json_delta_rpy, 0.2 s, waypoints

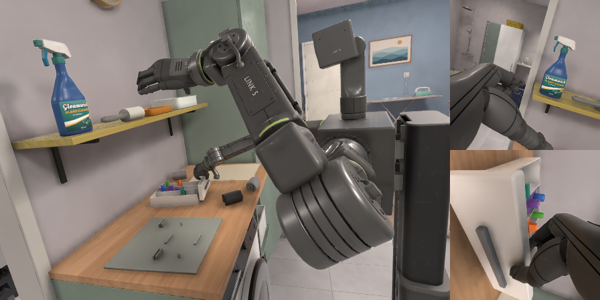R 736 -220 97, 27 -66 -70, 91 41 -3, 9, tips 13 23 104, 13 50 106, 5 38 52, -9 36 47, -18 35 43. L 411 331 543, 74 -54 -40, -67 -66 -34, 81, tips 13 10 103, 18 -89 104, 3 -89 105, -11 -90 102, -24 -88 86. Base. Camera 26 795 521, 47 -85 -23, -88 -46 -12

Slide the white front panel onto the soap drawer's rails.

{"right": {"position": {"x": 0.9, "y": -0.3, "z": -26.2}, "rotation": {"roll": 0.0, "pitch": 0.2, "yaw": 0.0}, "grip": 0.00, "thumb": {"thumb_x": 1.2, "thumb_y": 10.0, "thumb_z": -2.4}, "index": {"index_x": 1.1, "index_y": -8.1, "index_z": -3.3}, "middle": {"middle_x": 0.0, "middle_y": 0.0, "middle_z": -0.1}, "ring": {"ring_x": -0.2, "ring_y": 0.2, "ring_z": -0.3}, "little": {"little_x": 0.7, "little_y": -1.4, "little_z": 1.4}}, "left": {"position": {"x": 1.6, "y": -0.1, "z": -0.3}, "rotation": {"roll": 0.1, "pitch": 0.0, "yaw": 0.0}}, "base": {"forward": 0.1, "left": 0.1, "turn_left": 0.0}}
